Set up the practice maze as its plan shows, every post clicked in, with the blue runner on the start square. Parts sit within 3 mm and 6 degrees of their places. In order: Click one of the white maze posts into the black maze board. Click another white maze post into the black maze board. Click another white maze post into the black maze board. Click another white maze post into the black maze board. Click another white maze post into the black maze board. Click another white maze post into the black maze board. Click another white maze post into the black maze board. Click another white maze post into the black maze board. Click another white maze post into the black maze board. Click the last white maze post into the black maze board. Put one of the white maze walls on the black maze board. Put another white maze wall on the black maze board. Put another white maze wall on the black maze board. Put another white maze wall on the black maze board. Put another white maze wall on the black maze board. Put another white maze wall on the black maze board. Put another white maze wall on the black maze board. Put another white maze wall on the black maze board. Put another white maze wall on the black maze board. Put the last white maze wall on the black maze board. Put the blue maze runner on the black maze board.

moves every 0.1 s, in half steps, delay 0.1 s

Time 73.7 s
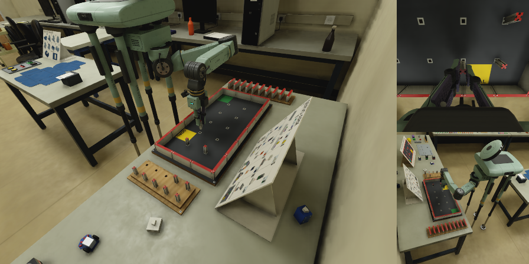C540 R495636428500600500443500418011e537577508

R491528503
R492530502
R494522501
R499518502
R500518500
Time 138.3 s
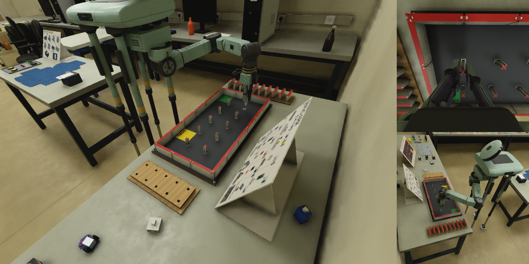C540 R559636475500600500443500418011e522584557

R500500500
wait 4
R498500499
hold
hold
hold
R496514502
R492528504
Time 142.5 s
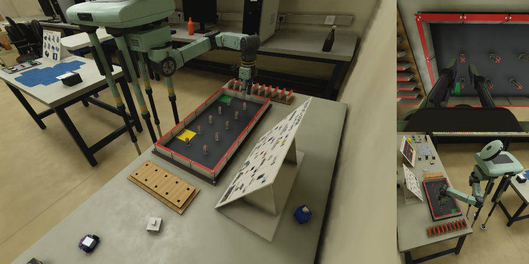C540 R557628476500600500443500418025e521580558

B497510500
B495520500
B493528500
B492533500
B492532500
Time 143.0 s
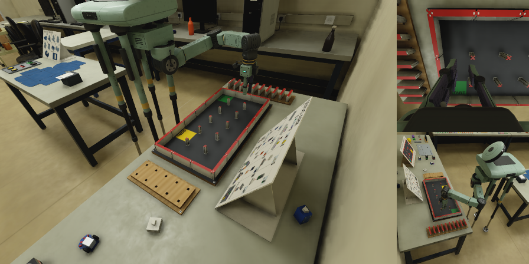C540 R560628485500600500443500418025e523580565

B493528500
B495519500
B497509500
hold
hold
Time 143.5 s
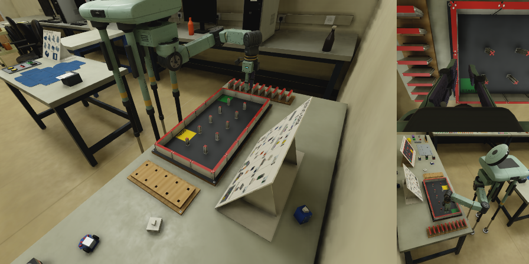C540 R564628495500600500443500418025e528580577

hold
hold
hold
R498500511500492500500
R493502524500480500500
R487504549500462500500
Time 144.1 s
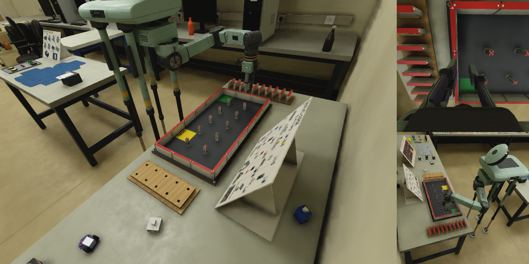C540 R563628495500600500445500416025e527580577

R481504567500446500500
R479504582500434500500
R475506587500430500500
R474508589500430500500
R476506585500430500500
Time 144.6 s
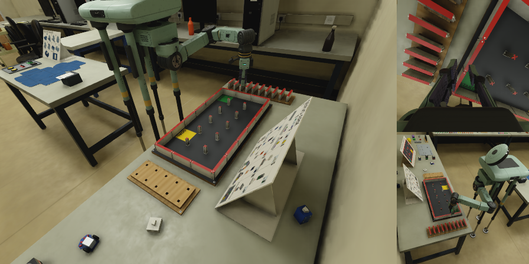C540 R559629513501600500491500400025e514579591

R477506588501428503500
R476506590501428503500
R476506590500430500500
R477506588500430500500
R480512580502434501500
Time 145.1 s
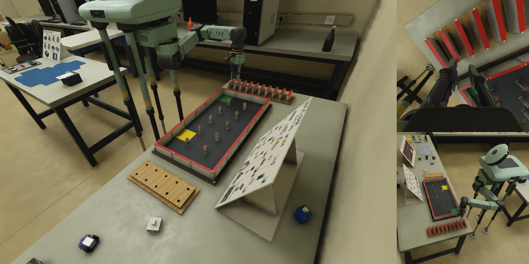C540 R552631536500600500553499415025e494579605

R481518571502442501500
R488528547502464501500
R493534524
R498526506
R500512500
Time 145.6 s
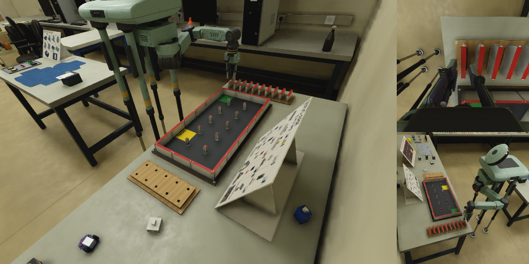C540 R548637552500600500583500444025e480581611

hold
R500500500
hold
hold
R501514498
R504528498
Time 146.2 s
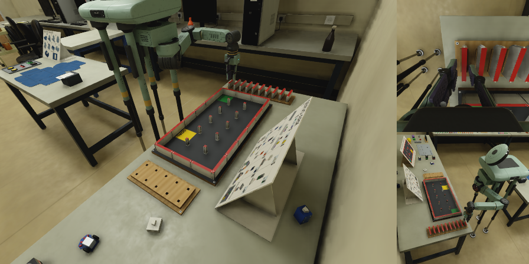C540 R548638552500600500582500443025e480581611

R504536498
R503534499500500500475
R501522498
hold
hold
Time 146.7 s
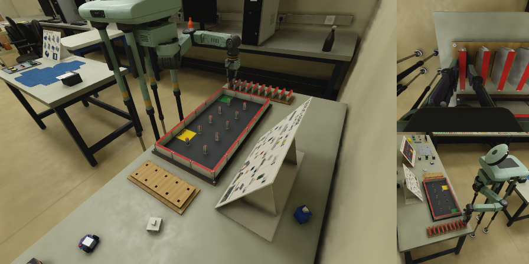C540 R549646551500600500582500443016e481585611

hold
hold
hold
hold
R500498500
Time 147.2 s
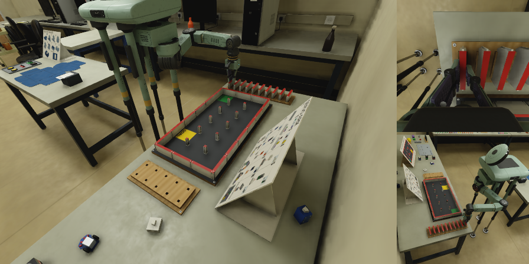C540 R549646551500600500582500443011e481585611

R500484500
R500462500
R497430493500498500500
R492410483500490500500
R481432456500468500500
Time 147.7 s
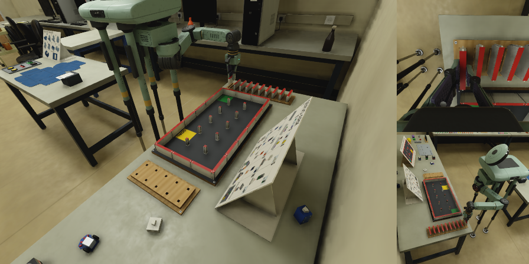C540 R549635550500600500583500445011e481581610

R472468431500444500500
R468494418499432502500
R466500417497430501500
R465502416497430501500
R465502416498430499500
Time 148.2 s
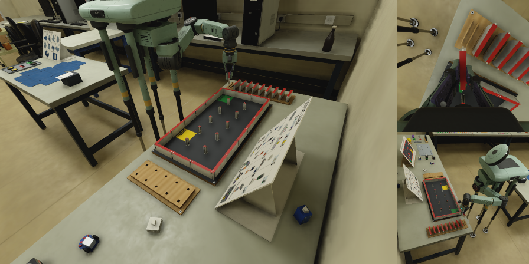C540 R541629532500600500600500494011e487569606

R465500416500428500500e552482470
R466500417497430501500e557492466
R466502414497428501500e566502462
R467500420500430500500e568508459
R469500421498434499500e567508454
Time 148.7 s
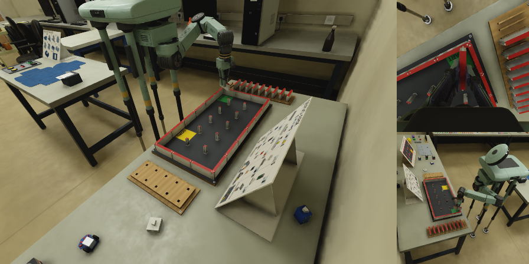C540 R532629510500600500584500555011e501563597

R472502431497440501500e553494454
R480510451499458502500e542502466
R489518473499478502500e533526479
R496516488e521530495
R499508497
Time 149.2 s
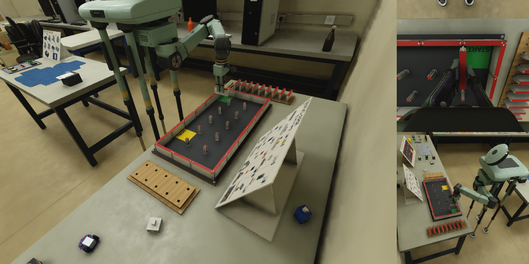C540 R527631497500600500557500582011e515565586

hold
hold
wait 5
R498508499
R497516501
R499524502
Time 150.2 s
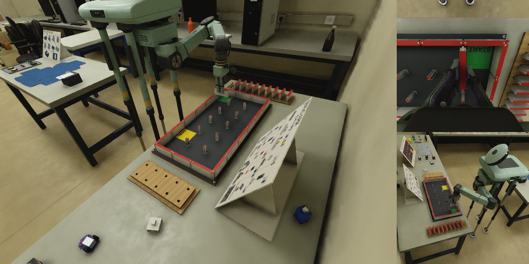C540 R527632497500600500557500582011e515567586

R500528500
R500536500
R500540500
R500538500
R500532500
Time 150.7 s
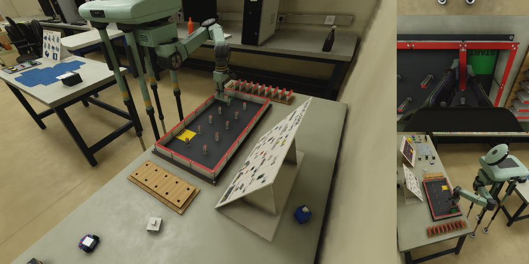C540 R526641497500600500557500582011e517571586

R500518500
hold
hold
R500500500
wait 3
R500500500500500500514
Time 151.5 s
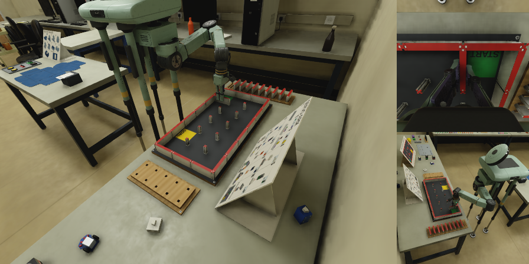C540 R526644497500600500557500582011e517572586

hold
hold
hold
hold
hold
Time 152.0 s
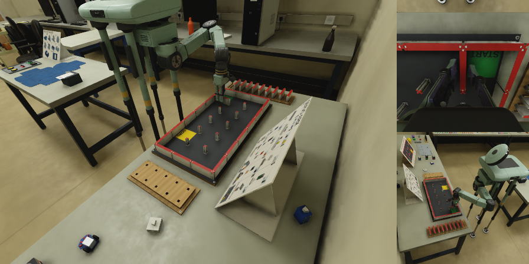C540 R526644497500600500557500582025e518572586

R500496500
R500482500
R502464504501502498500
R510442517501512498500
R521438533500528500500
R535460555500548500500
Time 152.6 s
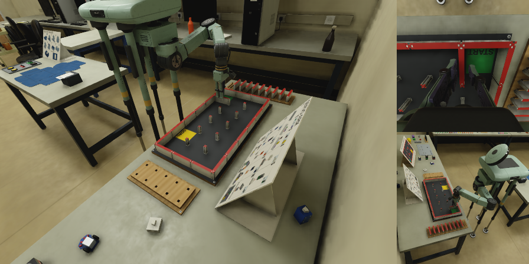C540 R527637498501600500560500580025e515569588

R542490567502562501500
R546502572502568501500
R546502572500570500500
R546500572500568500500
R547500570503568499500
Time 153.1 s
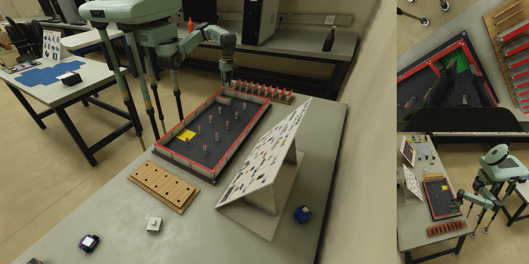C540 R538632515500600499593500538025e504578599

R546500572503570499500
R546502572501570498500
R546500572500570500500e470502516
R544502571502568501500e472486513
R542508567501566498500
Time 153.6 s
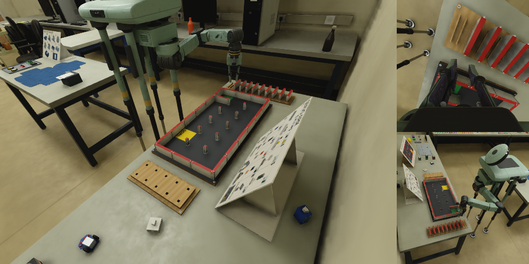C540 R550632533500600499597500477025e496584605

R535518552501552498500
R520528531501528498500
R510530514
R502520504
hold
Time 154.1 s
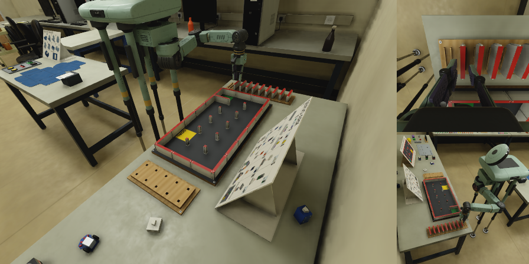C540 R557637545500600500582500443025e492587607

hold
R500514500
R500530500
R500538500
R500534500500500500475
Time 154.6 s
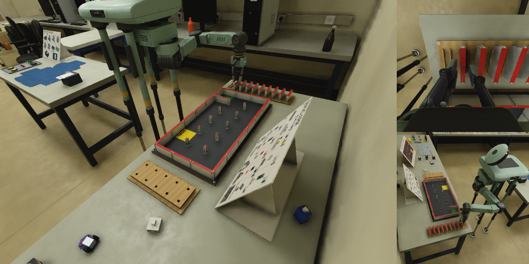C540 R558641545500600500582500443025e492589607

R500520500
hold
hold
hold
hold
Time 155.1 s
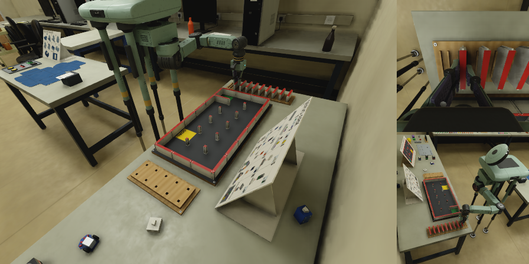C540 R558646545500600500582500443012e492591607

hold
hold
R500498500
R500484500
R500462500
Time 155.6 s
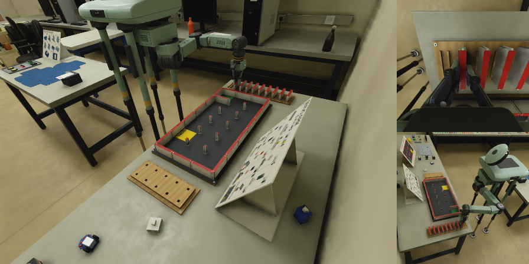C540 R558645545500600500582500443011e492591607

R498430492500496500500
R497412479500490500500
R493432450502468501500
R487470422501446503500
R484494405499432502500
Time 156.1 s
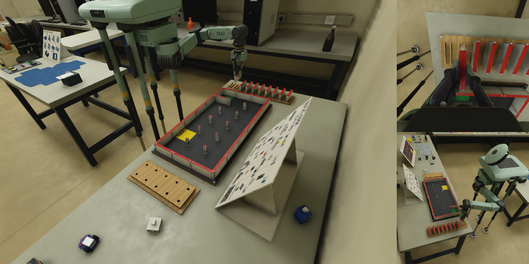C540 R557629540501600500588500452011e495582605

R484500405498430499500
R483502404498428499500
R484502405498430499500
R484500405498430499500
R484500405497430501500
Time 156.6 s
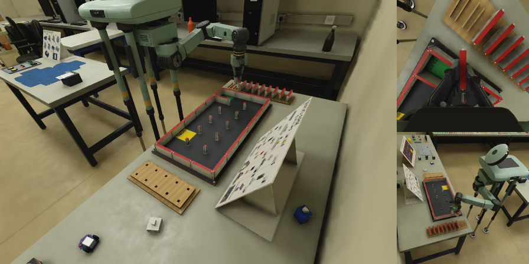C540 R553629515500600501599500514011e509573594

R485500403499428502500
R485500408500432500500
R485500408498432499500e546474432
R487500419498440499500e547508445
R491510446498460499500e537524462
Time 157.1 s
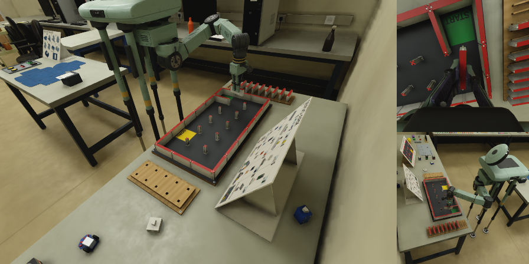C540 R548629490500600501572499569011e523564577

R496518471498480499500
R498516489498492499500
hold
R500502500
hold
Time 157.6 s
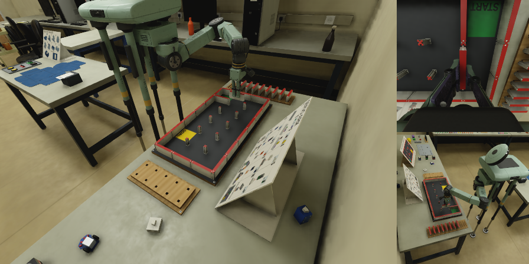C540 R547632482501600500557500582011e528567571

hold
R500508500
R500516500
R500524500
R500528500
R500536500
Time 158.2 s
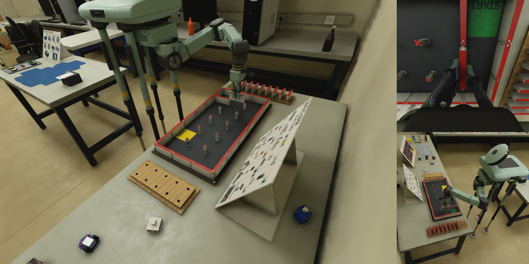C540 R547635482501600500557500582011e528568571

R500540500
R500540500
R500532500
R500518500
hold
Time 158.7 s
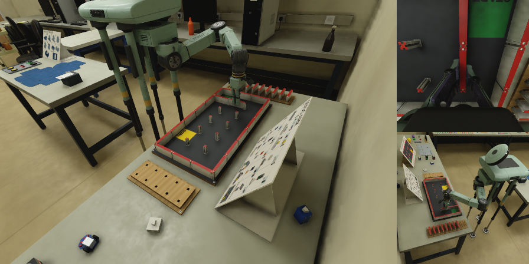C540 R547644482501600500557500582011e530572571

R500506500500500500500
hold
R500500500
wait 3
R500500500500500500514
hold
hold
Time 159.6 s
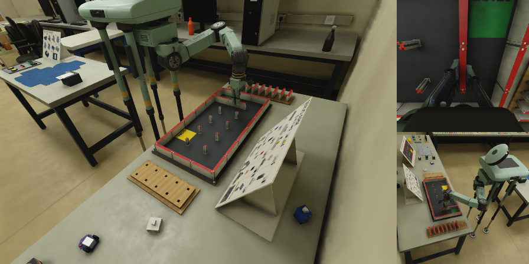C540 R547644482500600500557500582012e530573571

hold
hold
R500490500
R500474500
R504452512500508500500
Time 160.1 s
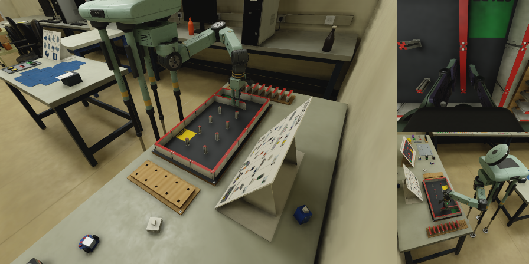C540 R547644482500600500557500582025e530572571

R509434530500518500500
R516448554500538500500
R526476573500556500500
R529498582502568501500
R528502584502568501500
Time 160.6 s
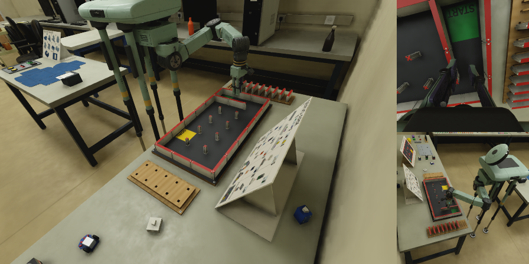C540 R551632493501600500576500565025e523570579

R526500583502568501500
R528500584502570501500
R528502584500572500500
R529502587500572500500
R528500584501570498500
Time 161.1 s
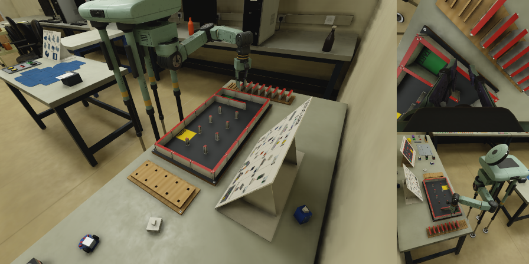C540 R558632515500600499600500507025e512578593

R528500584503570499500
R525504577502564501500
R524512572502560501500
R517522550501540498500
R508532527501518498500
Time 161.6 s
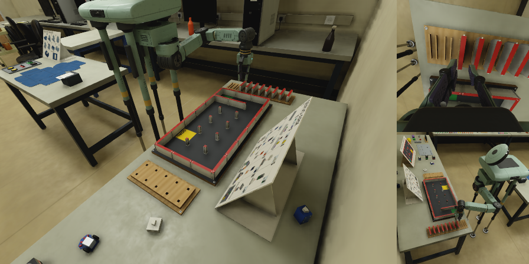C540 R565633536500600500587500450025e503584601

R502526508
R502514501
hold
hold
R500514500
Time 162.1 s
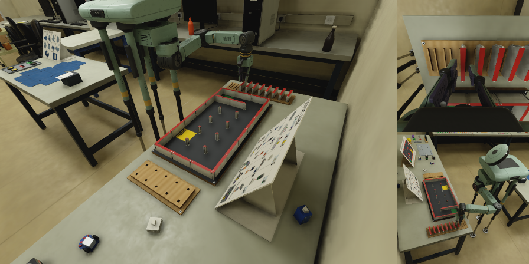C540 R566638539500600500582500443025e502587602

R500530500
R500538500
R500534500500500500475
R500518500
R500506500
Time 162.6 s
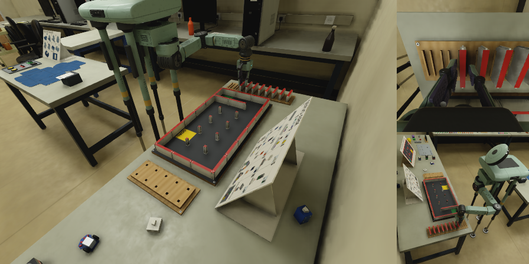C540 R566645539500600500582500443025e502590602

hold
hold
hold
hold
hold
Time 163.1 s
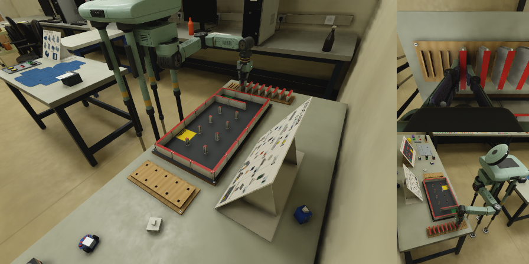C540 R566646539500600500582500443012e502590602

R500498500
R500484500
R498462499
R496428492500498500500
R491410477500490500500e513460487
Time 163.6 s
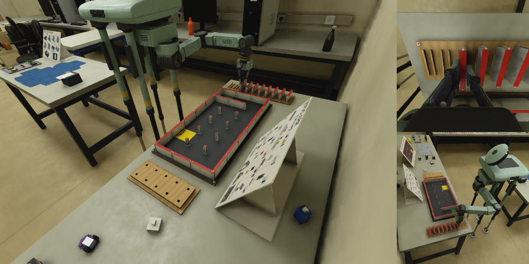C540 R566642539500600500582500443011e502588602

R475432440500468500500e527464477
R459472403499444502500e538464468
R450496380499432502500e551468457
R449500379499428502500
R451500383500430500500
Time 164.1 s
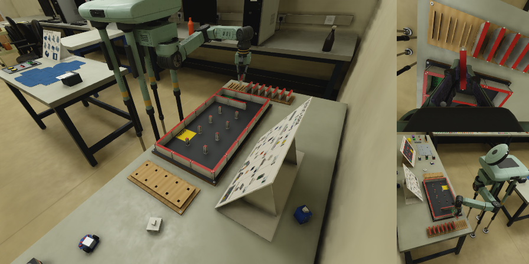C540 R559629521500600500597500475011e509578596

R448500381498428499500
R447502378498428499500
R449500379497430501500
R451500383497430501500
R451500383497430501500
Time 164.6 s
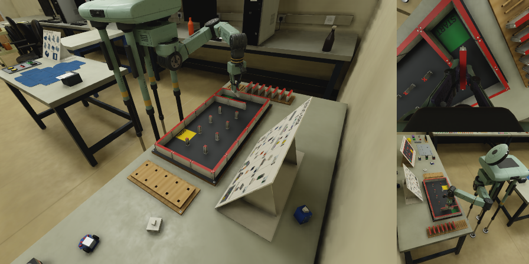C540 R545629490500600501593499538011e524568577

R452500388497432501500e551494402
R459502400497440501500e545506412
R469512428498458499500e531506432
R483518460500478500500e515500460
R494514487
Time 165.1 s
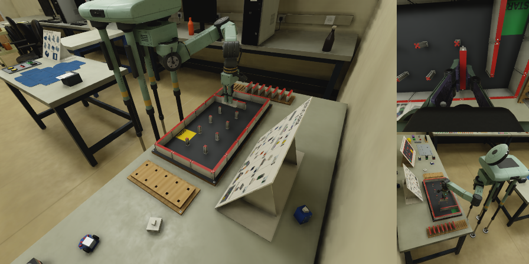C540 R534630464500600501560499580011e535564554

R501508496
hold
hold
hold
R499506502
R499514502
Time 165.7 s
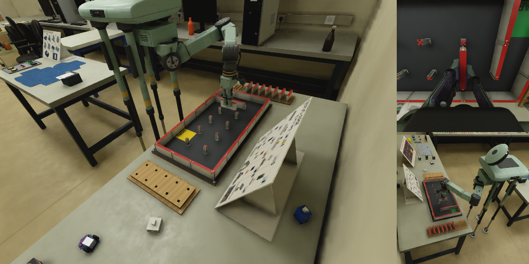C540 R533632462500600500557500582011e536565552

R500524500
R500530500
R500536500
R500540500
R500538500
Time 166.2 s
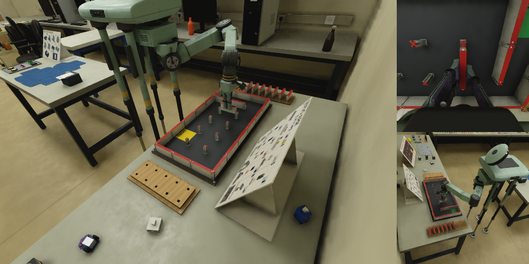C540 R533638462500600500557500582011e537567552

R500534500
R500520500
hold
hold
R500502500
hold
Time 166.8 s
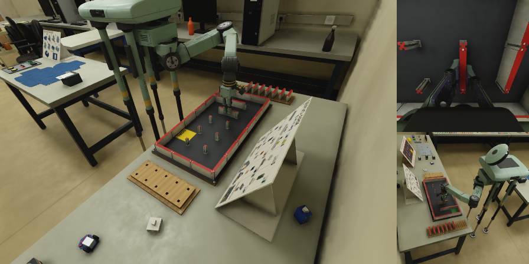C540 R533644462500600500557500582011e538570551

hold
hold
R500500500
hold
hold
hold
R500500500500500500514
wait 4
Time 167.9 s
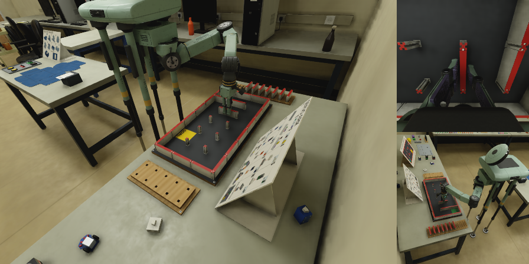C540 R533644462500600500557500582023e538570551

hold
R500498500
R500486500
R502468504500502500500
R513446521500510500500
R524436543500524500500
